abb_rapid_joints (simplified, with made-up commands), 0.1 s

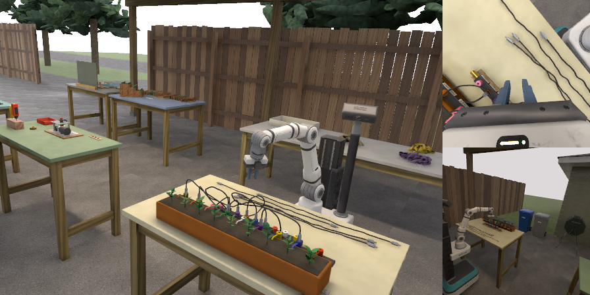R joints 9 16 77 -13 92 -65, 541 -131 192, -13 -21 -97, -82 57 -1, 25. Torso joints 307. Base. Camera 1868 740 816, -74 -61 -29, -65 76 6
MoveAbsJ [9.3,15.9,77.3,-13.3,92.5,-64.6], v10, fine, tool0;
g_MoveTo 24.6;
Set_torso [306.6];
Set_base [0.0,0.0,0.0];

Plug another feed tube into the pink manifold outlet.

MoveAbsJ [8.1,11.2,87.5,-20.3,88.2,-68.5], v500, fine, tool0;
